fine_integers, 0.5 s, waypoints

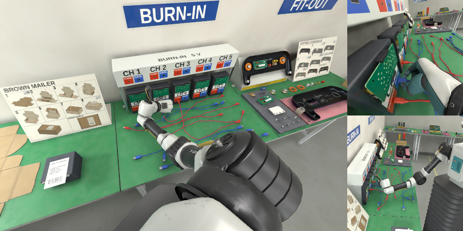R 506 -521 49, 50 -48 -72, -66 -75 5, 2, tips 11 36 123, 15 60 126, 7 45 63, -10 43 56, -22 41 51. Base. Head -49 49. Camera 51 -61 688, 42 -50 -76, -75 -66 2
50634,-52108,4865,25035,-9114,9756,164,1149,3595,12319,1544,5984,12627,684,4534,6254,-992,4315,5594,-2174,4147,5077,0,0,0,-8509,8485

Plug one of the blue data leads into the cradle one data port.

49128,-51010,6045,25052,-9042,9847,1468,1429,2716,12414,1429,6831,12552,684,4434,6654,-992,4015,5994,-2174,4047,5377,-14,5,-3,-8505,8485
